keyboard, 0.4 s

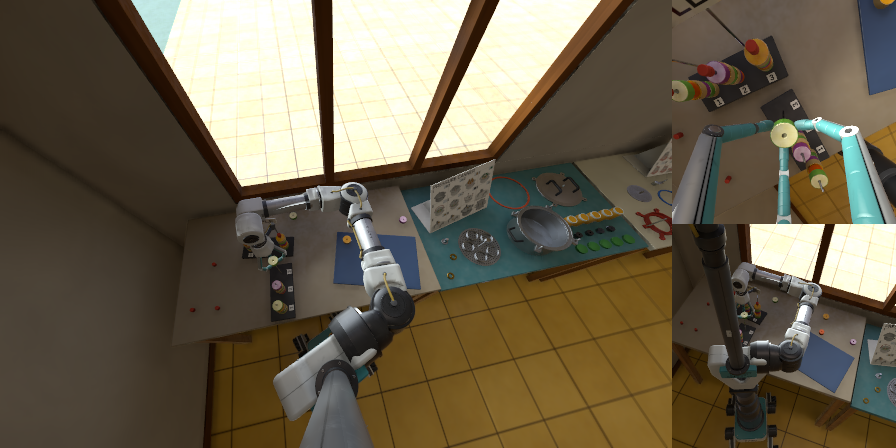R -267 910 318, 0 100 0, 63 0 -78, 36, tips 0 -24 199, 21 12 199, -21 12 199. Base. Camera 1093, 0 88 48, 100 0 0

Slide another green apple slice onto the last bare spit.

> f10 s1 x15
